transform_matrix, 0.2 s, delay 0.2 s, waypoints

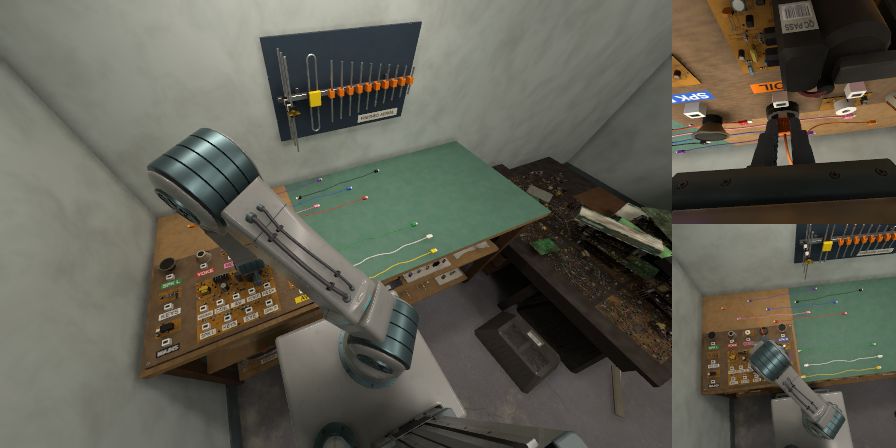R 509 231 68, 70 4 -71, -1 100 5, 13. Base. Camera -6 122 746, 58 -23 -78, -37 -93 0
matrix: -0.712 -0.010 0.702 0.509 0.026 0.999 0.041 0.231 -0.702 0.047 -0.711 0.068; gripper: 0.013
base: 0.000 0.000 0.000

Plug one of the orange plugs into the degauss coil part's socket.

matrix: -0.716 -0.001 0.698 0.511 0.020 1.000 0.023 0.231 -0.698 0.031 -0.716 0.060; gripper: 0.000
base: 0.000 0.000 0.001
